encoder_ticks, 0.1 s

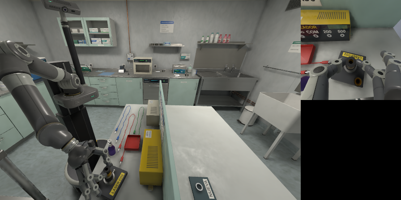R joints 59 51 32 99 48 21 -27, 703 -255 985, 66 24 -71, 35 -94 0, 24, tips 0 -25 175, 30 95 177, 0 22 177, -30 106 172. Torso joints 855. Base. Camera 1028 -416 1506, -42 78 -46, 88 48 1
2723,2630,2413,3180,2592,2290,1735,24,0,-25,175,30,95,177,0,22,177,-30,106,172,855,0,0,2048

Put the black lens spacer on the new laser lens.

2724,2637,2415,3179,2594,2285,1732,10,0,-16,173,30,94,177,0,10,174,-30,107,170,855,0,0,2048
